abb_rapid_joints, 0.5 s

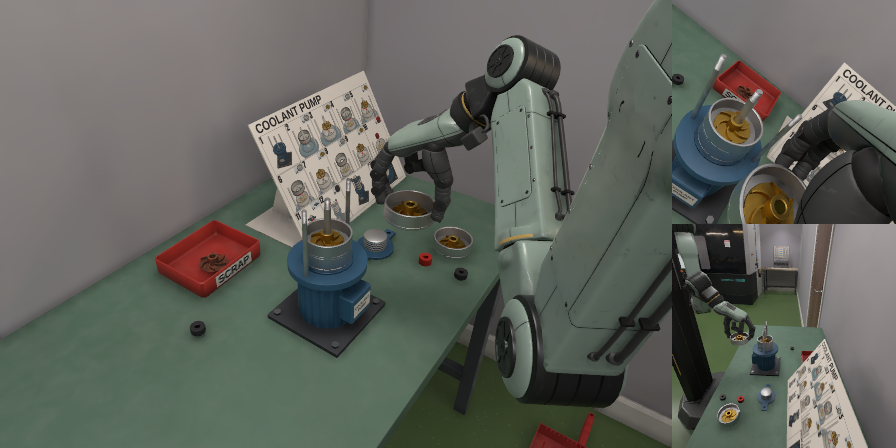R joints 54 4 122 31 -102 -45, 416 -271 248, 0 -1 -100, 100 6 0, 77, tips 20 7 149, 31 102 150, 8 103 150, -14 51 67. Torso joints 755. Camera 85 327 678, 51 -63 -58, -77 -63 1
MoveAbsJ [54.0,4.1,122.2,31.0,-101.9,-44.7], vmax, fine, tool0;
g_MoveTo 76.5;
Set_thumb [20.2,7.2,149.1];
Set_index [31.1,102.4,150.1];
Set_middle [8.0,103.2,149.9];
Set_ring [-13.8,51.2,67.4];
Set_torso [755.0];

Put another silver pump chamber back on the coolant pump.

MoveAbsJ [39.3,6.6,127.3,24.9,-103.7,-30.6], vmax, fine, tool0;
g_MoveTo 61.8;
Set_thumb [20.5,33.9,147.0];
Set_index [29.6,90.1,150.0];
Set_middle [8.1,90.1,147.9];
Set_ring [-13.7,51.3,67.3];
